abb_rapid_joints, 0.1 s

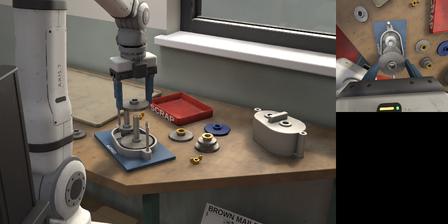R joints 10 2 120 0 58 -50, 441 -67 146, 0 0 -100, 65 -76 0, 74. Torso joints 342. Camera -571 -336 573, 90 16 -40, 18 -98 0
MoveAbsJ [10.1,1.9,119.7,0.2,58.2,-50.5], vmax, fine, tool0;
g_MoveTo 73.5;
Set_torso [342.0];

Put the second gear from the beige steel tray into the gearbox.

MoveAbsJ [10.9,2.2,121.6,0.0,56.1,-51.2], vmax, fine, tool0;
g_MoveTo 63.6;
